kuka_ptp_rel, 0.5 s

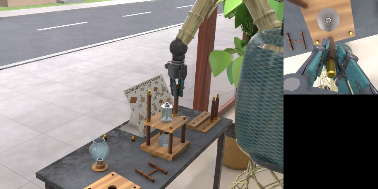R joints 149 12 29 131 -47 -35 98, 522 -73 348, -1 -1 -100, -59 -81 1, 18. Torso joints 715. Base. Camera -118 1305 919, 49 -79 -36, -85 -53 1

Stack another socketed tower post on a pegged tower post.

PTP_REL {A1 -2.34, A2 -4.51, A3 3.28, A4 -2.41, A5 0.69, A6 1.20, A7 2.25}
GRIP(0.0)
